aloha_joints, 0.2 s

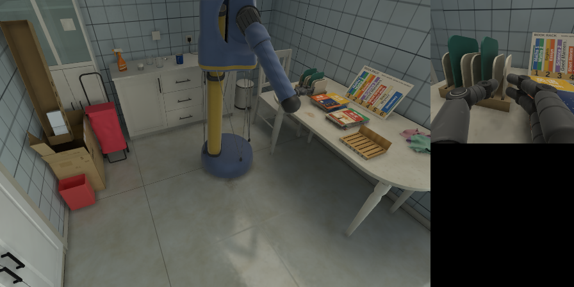R joints 36 37 -97 106 45 -15 128, 693 66 850, 79 60 -7, 61 -80 0, 15, tips 0 -20 177, 15 18 178, -15 18 178. Torso joints 817. Base. Camera -89 -1807 1754, -2 77 -64, 100 3 1
[0.635, 0.638, -1.690, 1.842, 0.791, -0.258, 2.240, 0.10, 0.000, -0.020, 0.177, 0.015, 0.018, 0.178, -0.015, 0.018, 0.178, 0.817, 0.000, 0.000, 0.000]

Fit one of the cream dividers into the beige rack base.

[0.635, 0.631, -1.686, 1.828, 0.784, -0.259, 2.246, 0.10, 0.000, -0.020, 0.176, 0.015, 0.018, 0.178, -0.015, 0.018, 0.178, 0.817, 0.000, 0.000, 0.000]
